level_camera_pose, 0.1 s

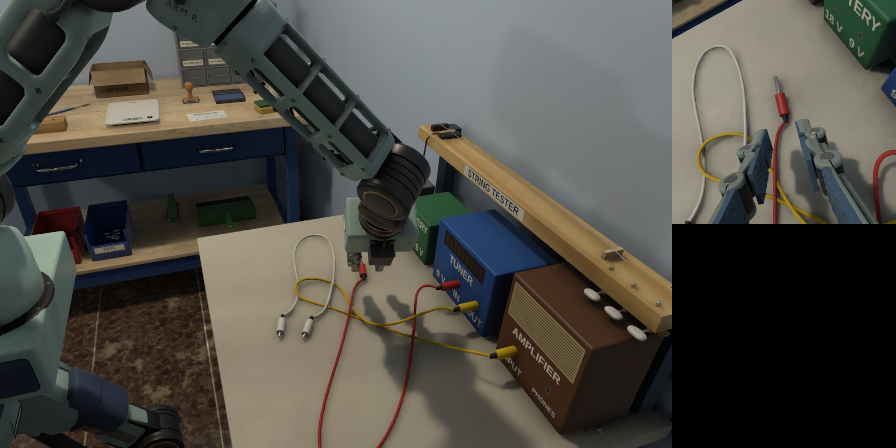R 57 492 674, -4 82 57, 100 1 5, 28. Camera 1390, 0 53 85, 100 -1 0
R514623419496582557600501505028

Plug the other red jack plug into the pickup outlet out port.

R514627423
